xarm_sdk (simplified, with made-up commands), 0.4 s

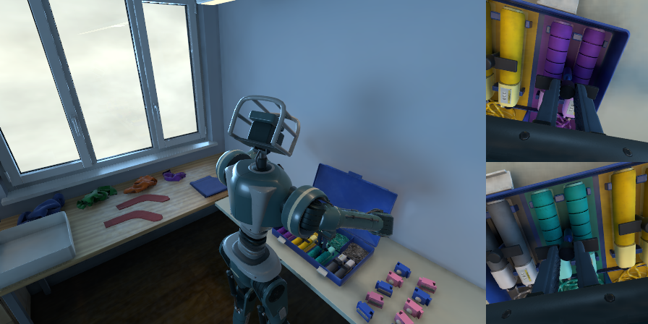R 381 -102 90, 1 0 -100, -1 100 0, 19. L 382 132 89, -1 0 -100, -1 100 0, 19. Base. Camera -546 -633 1064, 55 71 -44, 79 -61 -1
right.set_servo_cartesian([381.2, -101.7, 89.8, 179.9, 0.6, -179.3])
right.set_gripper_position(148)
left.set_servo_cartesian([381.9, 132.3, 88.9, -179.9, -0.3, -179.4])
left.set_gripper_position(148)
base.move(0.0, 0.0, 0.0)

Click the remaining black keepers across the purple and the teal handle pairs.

right.set_servo_cartesian([384.4, -101.9, 90.2, 179.9, 0.7, -179.2])
right.set_gripper_position(3)
left.set_servo_cartesian([385.2, 132.7, 89.2, -179.9, -0.4, -179.9])
left.set_gripper_position(0)
base.move(0.0, 0.1, 0.0)
